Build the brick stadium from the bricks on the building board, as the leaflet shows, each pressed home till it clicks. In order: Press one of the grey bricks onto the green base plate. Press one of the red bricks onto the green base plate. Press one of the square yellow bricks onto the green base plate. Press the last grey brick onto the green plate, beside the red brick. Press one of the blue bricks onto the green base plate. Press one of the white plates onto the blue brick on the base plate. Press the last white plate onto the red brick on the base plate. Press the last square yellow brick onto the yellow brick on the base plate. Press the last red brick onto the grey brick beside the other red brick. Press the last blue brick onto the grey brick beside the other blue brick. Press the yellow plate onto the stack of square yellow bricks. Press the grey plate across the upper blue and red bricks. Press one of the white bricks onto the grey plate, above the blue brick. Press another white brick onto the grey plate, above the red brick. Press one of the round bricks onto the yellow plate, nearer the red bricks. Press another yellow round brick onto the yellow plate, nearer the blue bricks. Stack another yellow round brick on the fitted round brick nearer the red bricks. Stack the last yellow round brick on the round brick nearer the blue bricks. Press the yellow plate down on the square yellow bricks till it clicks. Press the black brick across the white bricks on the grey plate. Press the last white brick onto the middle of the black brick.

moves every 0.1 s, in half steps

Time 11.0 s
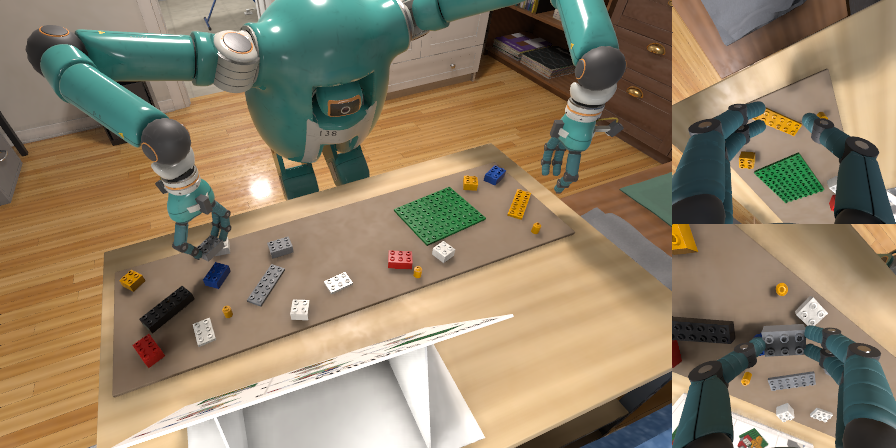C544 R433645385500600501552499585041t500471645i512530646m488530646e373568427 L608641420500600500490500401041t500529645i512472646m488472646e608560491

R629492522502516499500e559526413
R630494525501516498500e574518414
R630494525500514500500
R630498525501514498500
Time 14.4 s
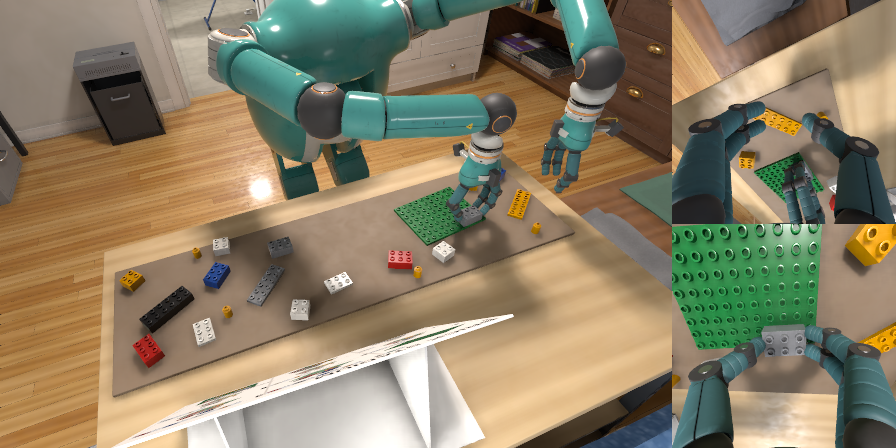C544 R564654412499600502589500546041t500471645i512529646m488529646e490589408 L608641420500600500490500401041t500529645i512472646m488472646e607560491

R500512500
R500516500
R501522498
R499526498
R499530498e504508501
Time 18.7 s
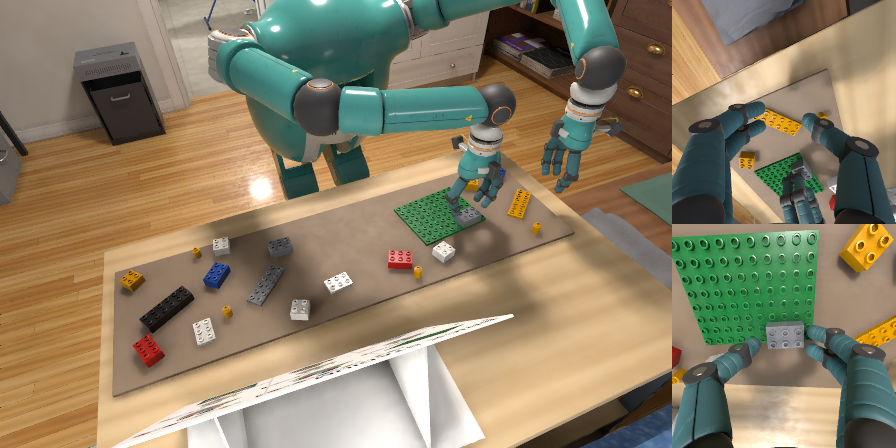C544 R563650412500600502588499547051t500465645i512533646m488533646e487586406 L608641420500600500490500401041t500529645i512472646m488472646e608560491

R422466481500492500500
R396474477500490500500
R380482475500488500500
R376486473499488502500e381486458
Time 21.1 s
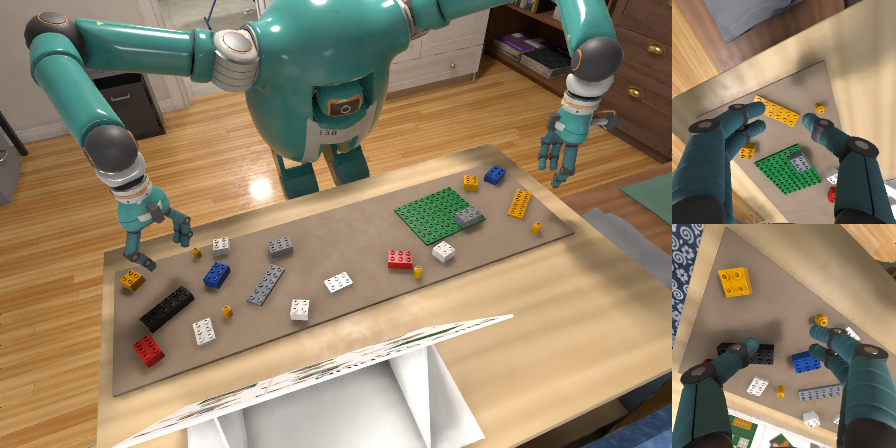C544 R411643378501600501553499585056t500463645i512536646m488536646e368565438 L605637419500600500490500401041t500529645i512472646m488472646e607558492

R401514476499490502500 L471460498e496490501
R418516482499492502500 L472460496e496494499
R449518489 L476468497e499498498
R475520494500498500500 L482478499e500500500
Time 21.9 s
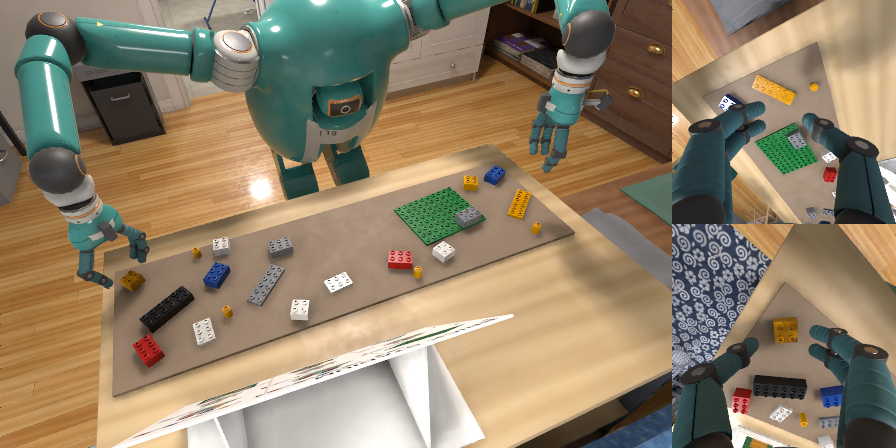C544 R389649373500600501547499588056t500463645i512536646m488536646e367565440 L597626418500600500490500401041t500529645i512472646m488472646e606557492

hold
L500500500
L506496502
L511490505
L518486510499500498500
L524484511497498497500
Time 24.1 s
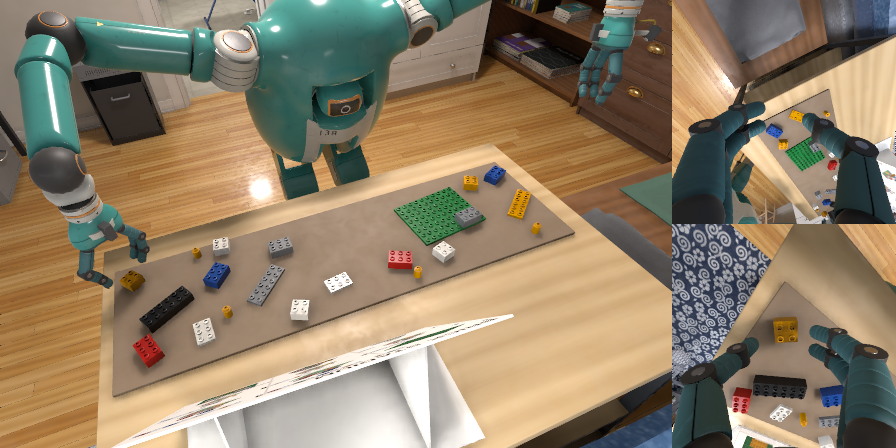C544 R389649373500600501547499588056t500463645i512536646m488536646e367565440 L630610450495598478489478403041t500529645i512472646m488472646e618563536

L492536520489516516500e519566533
L480540511489520517500e518572522
L466542496486524519500e517578511
L454546486486528519500e516582501
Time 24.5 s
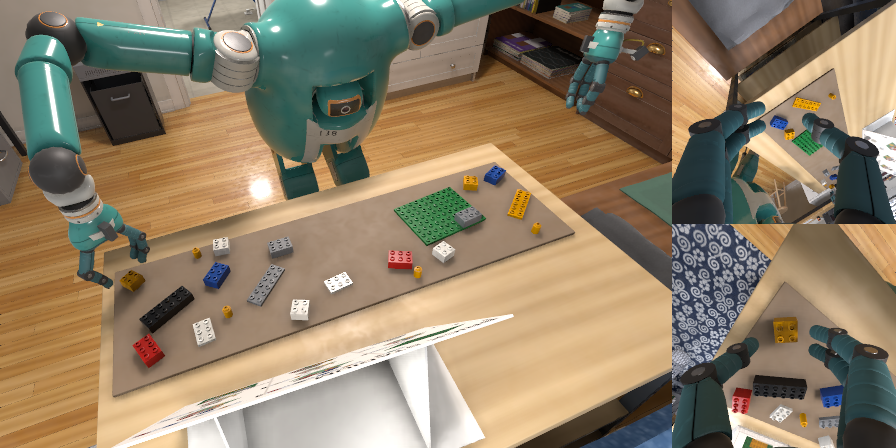C544 R389649373500600501547499588056t500463645i512536646m488536646e367565440 L625618453479593471479467408041t500529645i512472646m488472646e622579541

L442544472485530521500e515584484
L432540463486522525500e512592466
L429534458493506531500e508602461
L436522456501486538500e500602450
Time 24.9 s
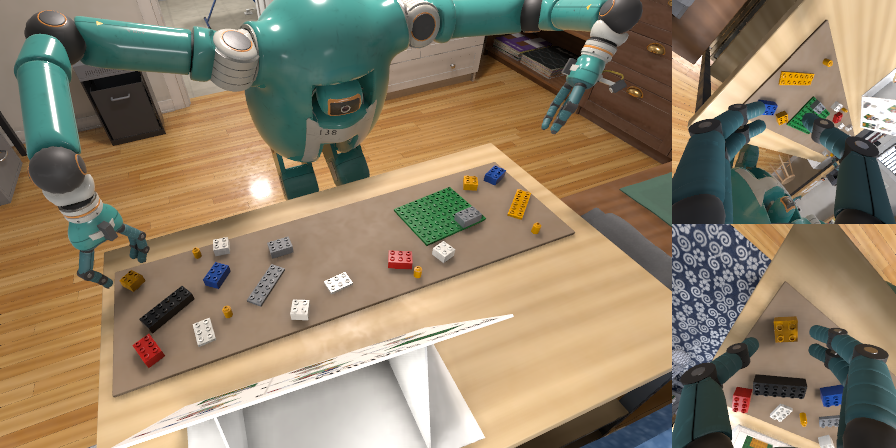C544 R389649373500600501547499588056t500463645i512536646m488536646e367565440 L611626445458585467473454415041t500529645i512472646m488472646e625598535

L444520456510472545500e492604450
L449512455516466544500e484598443
L444516450522468544500e477594430
L434518434525478541500e472580412
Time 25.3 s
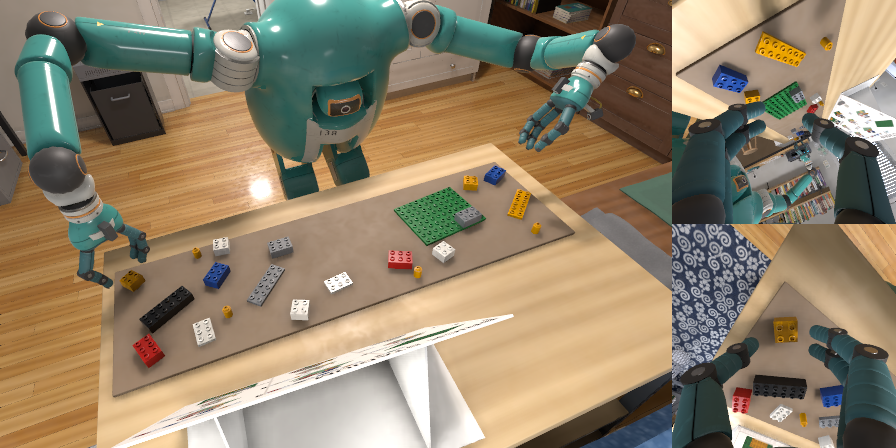C544 R389649373500600501547499588056t500463645i512536646m488536646e367565440 L600629437442573464504459409041t500529645i512472646m488472646e621620522

L423522423525492528500e471554395
L416520416523502515500e471526389
L415516420520510504500
L414512426518514497500
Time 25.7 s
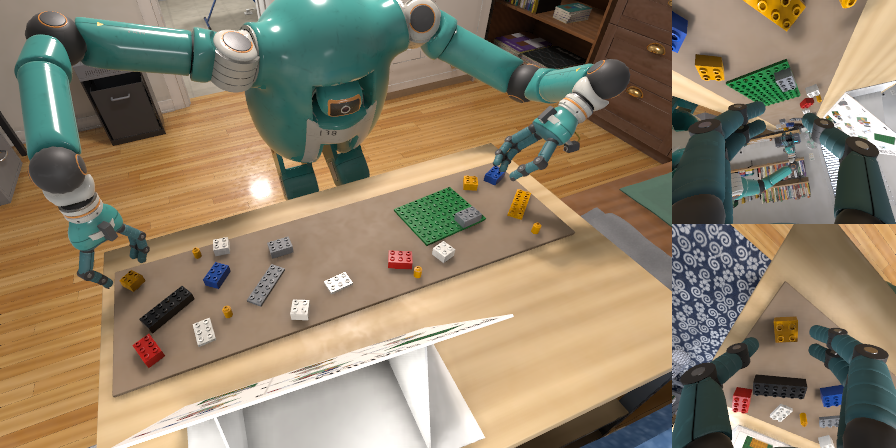C544 R389649373500600501547499588056t500463645i512536646m488536646e367565440 L580634418430568476513479403041t500529645i512472646m488472646e615627499

L414508432516514490500
L414504439515512486500
L414500445513512483500e464466412
L416498452512512481500e463458416
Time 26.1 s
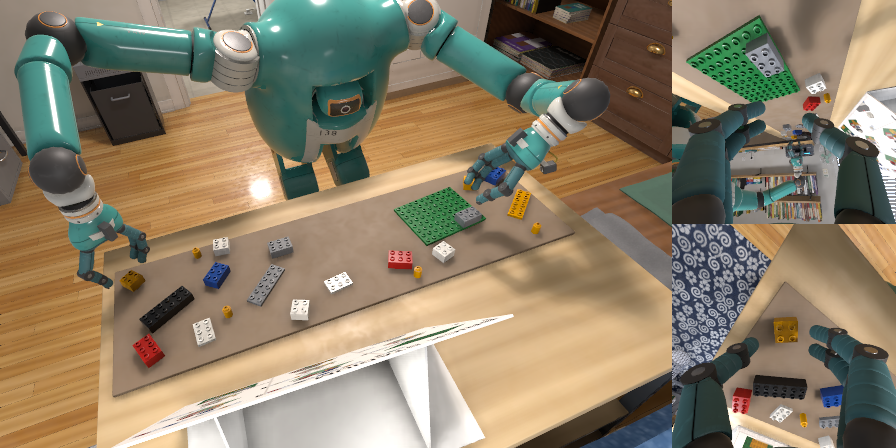C544 R389649373500600501547499588056t500463645i512536646m488536646e367565440 L562635405435576492501490400041t500529645i512472646m488472646e607621477

L423496458511510478500e458456423
L427494464507510475500e457452429
L435492466506508473500e455450434
L442492470506506473500e455450443
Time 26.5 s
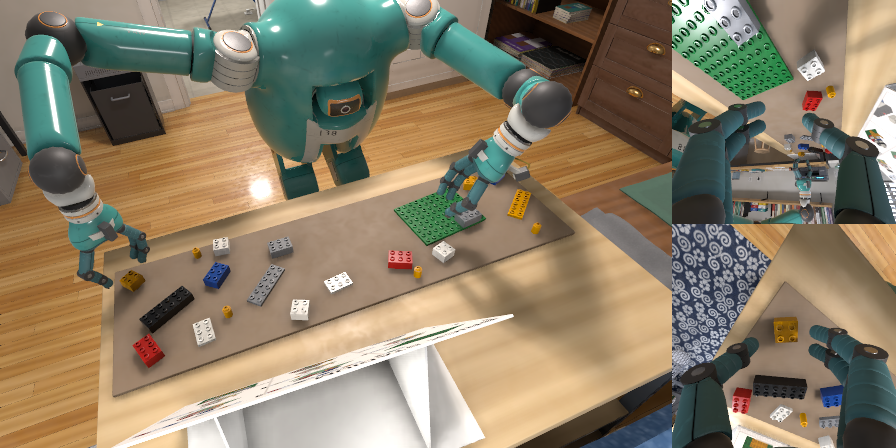C544 R389649373500600501547499588056t500463645i512536646m488536646e367565440 L546635397450587502493498400041t500529645i512472646m488472646e598611461

L447490474504506472500e455448449
L454490478500504471500e457450456
L460490480500502473500e457452462
L466486481497502474500e459454469
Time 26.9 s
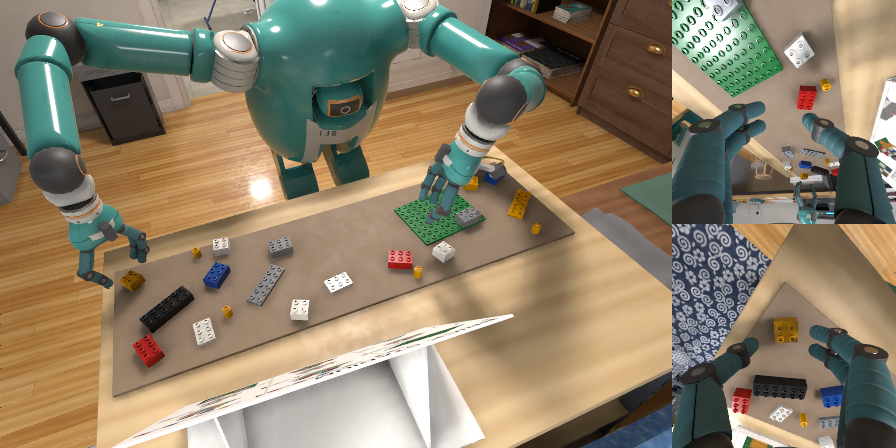C544 R389649373500600501547499588056t500463645i512536646m488536646e367565440 L537633392469595505489502401041t500529645i512472646m488472646e588600451

L472486483497502474500e462456474
L477488485497500476500e465460477
L481488488496500478500e468466482
L486486490496500480500e471468485
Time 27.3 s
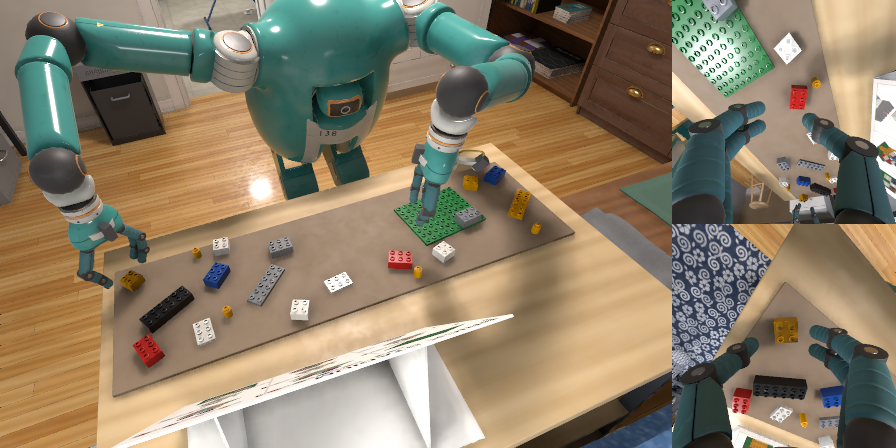C544 R389649373500600501547499588056t500463645i512536646m488536646e367565440 L532630388487599503489502401041t500529645i512472646m488472646e580591446

L488488490496498484500e474472488
L492490491498498487500e480478492
L493492494497500489500e483482493
L495494496498500493500e490488497
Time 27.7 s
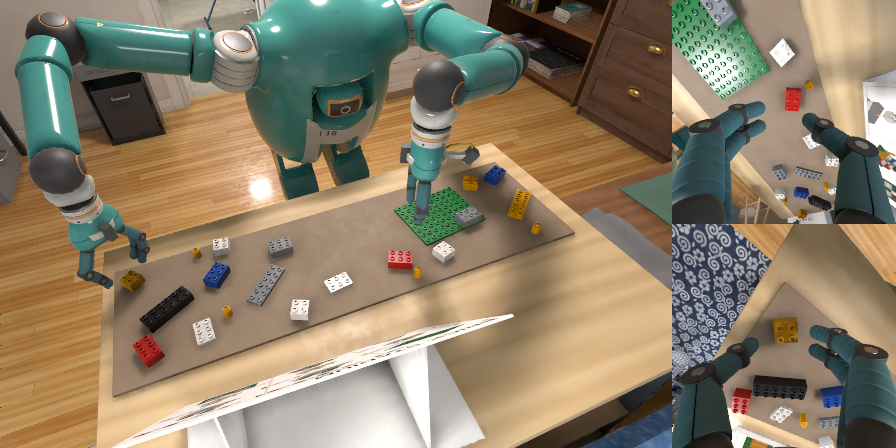C544 R389649373500600501547499588056t500463645i512536646m488536646e367565440 L530628386498600501490501401041t500529645i512472646m488472646e575586444

L497494497497500495500
L499498498
hold
hold
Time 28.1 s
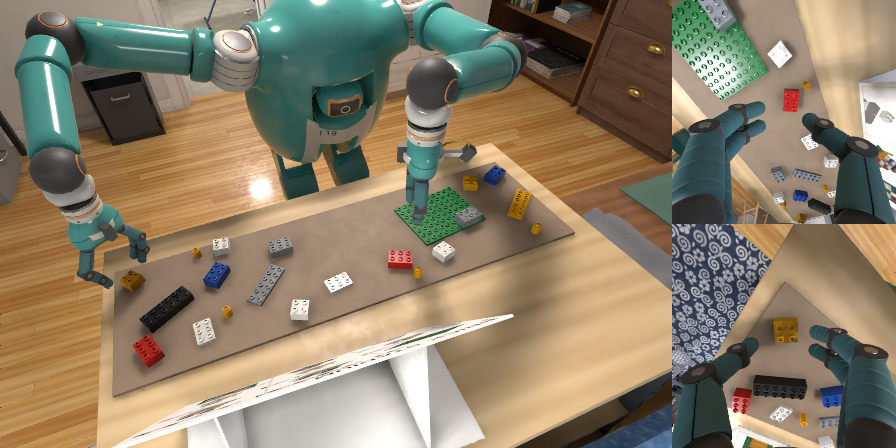C544 R389649373500600501547499588056t500463645i512536646m488536646e367565440 L530627386500600500490500401041t500529645i512472646m488472646e574585443

hold
Rt500505501i500495501m500495501 L491512495e491494495
L481528488e481494492
Ri500495500 L475552484e476512489
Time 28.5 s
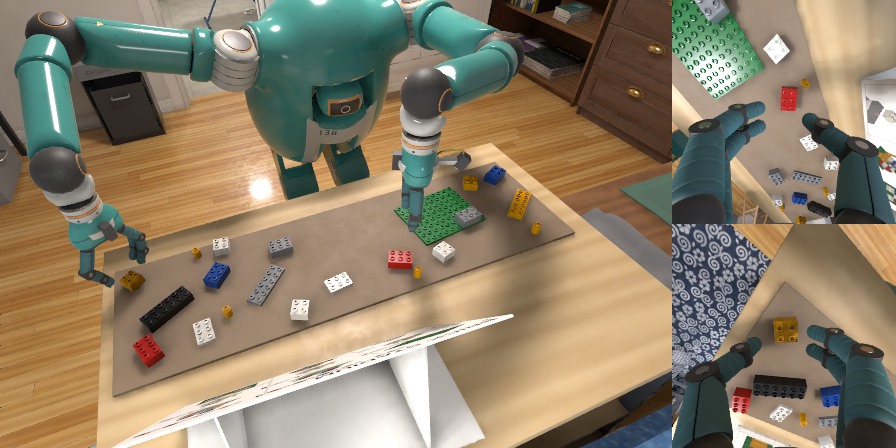C544 R389649373500600501547499588048t500467646i512532647m488532647e367565440 L527631384500600500489500401041t500529645i512472646m488472646e572584443

Rt500505500i500495500m500495500 L477572485
Rt500507499i500494499m500494499 L484578489502500501500
R500498500t500503500i500497500m500497500 L492566493
Rt500507498i500495499m500494499 L497548497
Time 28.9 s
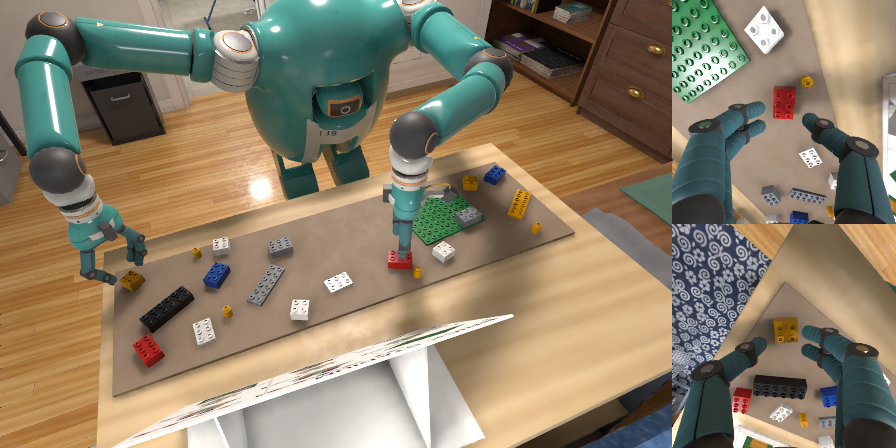C544 R389649373500600501547499588038t500472645i512527646m488527646e367565440 L524645382500600501489501401041t500529645i512472646m488472646e568591441

Rt500499500i500501500m500501500 L501532498
Ri500501500m500501500 L500516500
hold
hold
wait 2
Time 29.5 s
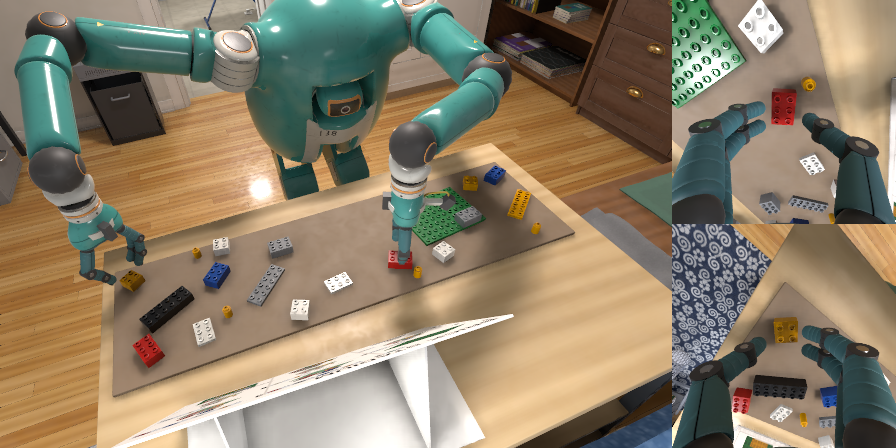C544 R389649373500600501547499588039t500472645i512528646m488528646e367565440 L524650382500600501489501401041t500529645i512472646m488472646e569594441

L500514500498500499500
L498528501
L498532501
L500526500
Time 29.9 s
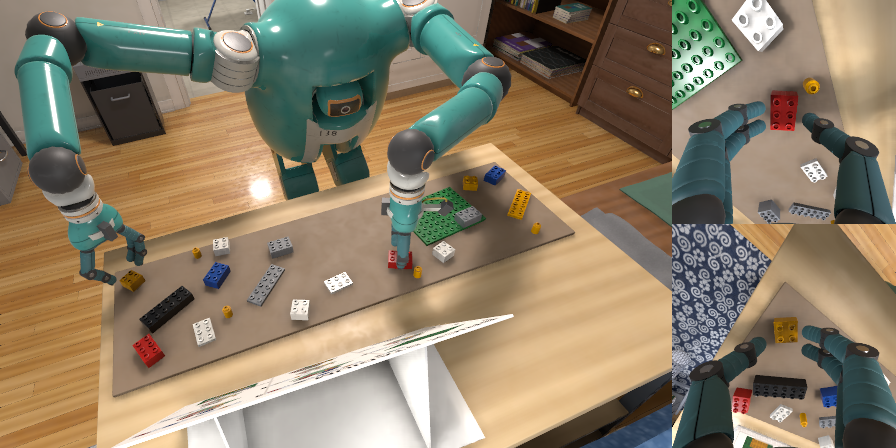C544 R389649373500600501547499588039t500471645i512528646m488528646e367565440 L524654382500600500489500401041t500529645i512472646m488472646e569596442

L502516501
L500506500
hold
hold
Lt500496500i500504500m500504500
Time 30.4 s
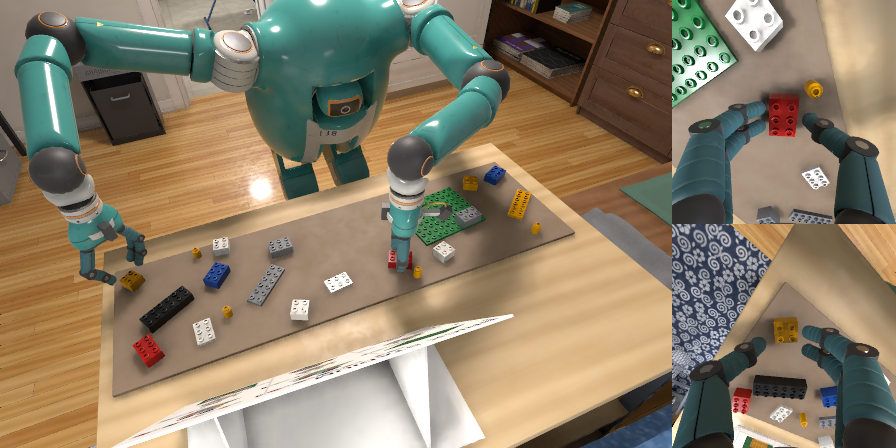C544 R389649373500600501547499588039t500471645i512528646m488528646e367565440 L524656382500600500489500401041t500529645i512472646m488472646e569597442

L500502500t500488500i500512500m500512500
hold
Lt500498500i500502500m500502500
Lt500489496i500508497m500508497
L500498500t500479490i500516493m500516493
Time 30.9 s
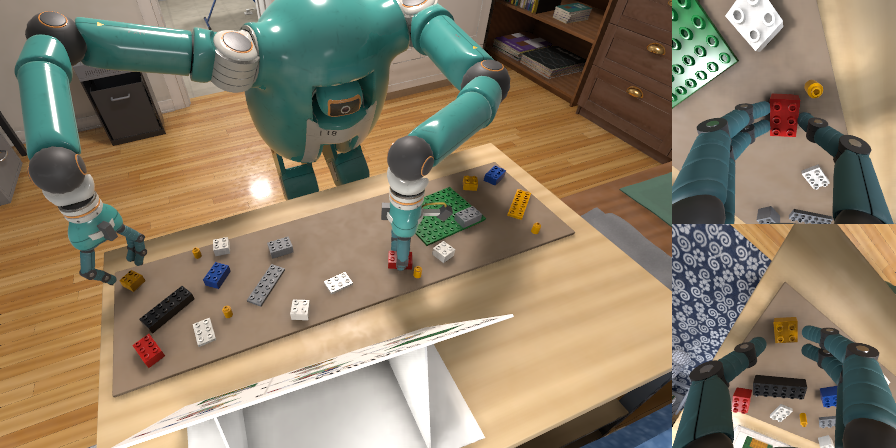C544 R389649373500600501547499588039t500471645i512528646m488528646e367565440 L524657382500600500489500401029t500523646i512478647m488478647e569597442

L501482502t500473487i500521492m500521492
L505464506500496500500i500520492m500520492
L516460522501486498500t500474488i500521492m500521492
L530468540502474499500
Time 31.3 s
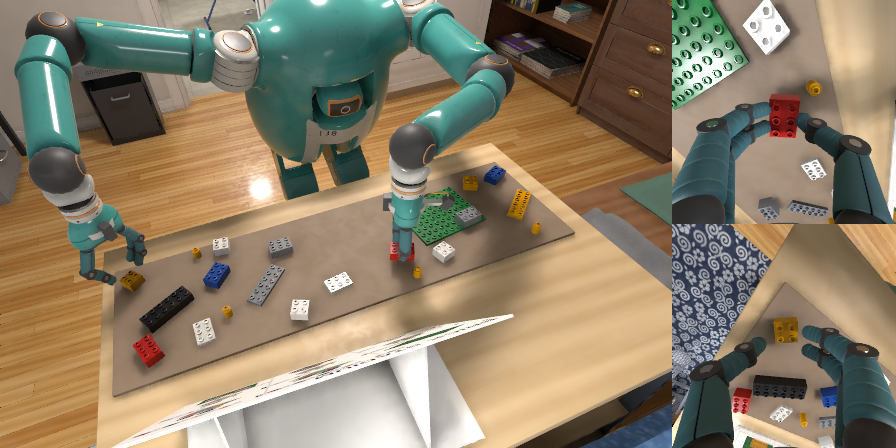C544 R389649373500600501547499588039t500471645i512528646m488528646e367565440 L525652383500600500492500400026t500521645i512479646m488479646e572594443

L543478559502462501500
L551486567502456501500
L552494570504456501500
L549500567504456501500
